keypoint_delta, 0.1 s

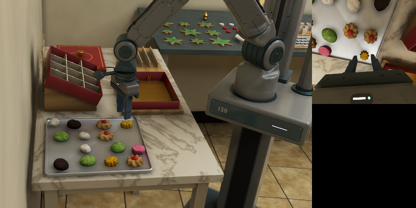R -35 706 1248, 3 100 2, -51 0 86, 41. Base. Camera 755, 5 47 88, 100 -10 0

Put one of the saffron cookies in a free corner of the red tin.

R497522500520499511520499511 B500500500
